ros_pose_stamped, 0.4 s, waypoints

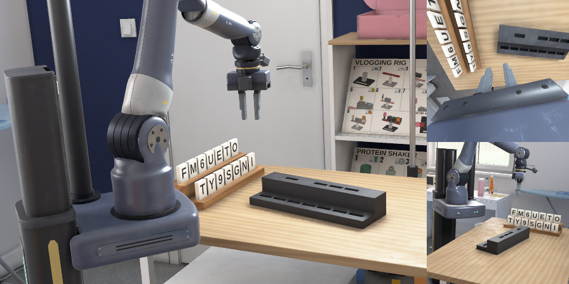R 435 229 1056, 0 0 -100, 77 -63 1, 26. Base. Camera -296 -1511 1472, 32 91 -25, 93 -35 -7
pose: {position: {x: 0.4345, y: 0.2289, z: 1.0556}, orientation: {x: 0.904, y: 0.428, z: 0.001, w: 0.003}}
gripper: {position: 0.0260}
base: {forward: 0.0000, left: 0.0000, turn_left: 0.000}

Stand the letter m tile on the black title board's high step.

pose: {position: {x: 0.3308, y: 0.3290, z: 0.9759}, orientation: {x: 0.936, y: 0.353, z: 0.005, w: -0.001}}
base: {forward: 0.0000, left: 0.0002, turn_left: 0.000}
